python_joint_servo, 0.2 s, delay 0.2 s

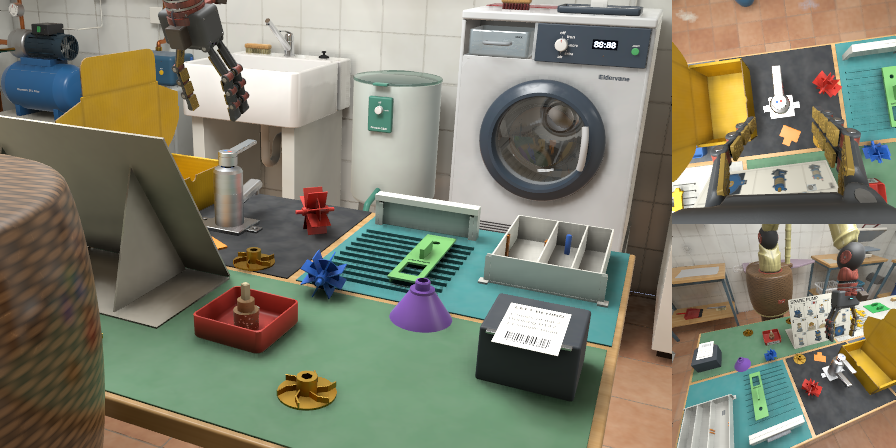R joints 0 32 20 85 -15 23 -150, 763 -32 247, 34 -10 -93, -30 -95 0, 90. Torso joints 367. Base. Camera -450 -507 491, 92 19 -34, 21 -98 2
arm.servo_j([0.007, 0.566, 0.347, 1.490, -0.267, 0.394, -2.613])
arm.gripper.move(0.090)
torso.move(0.367)
base.move(0.000, 0.000, 0.000)

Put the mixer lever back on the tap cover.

finish()
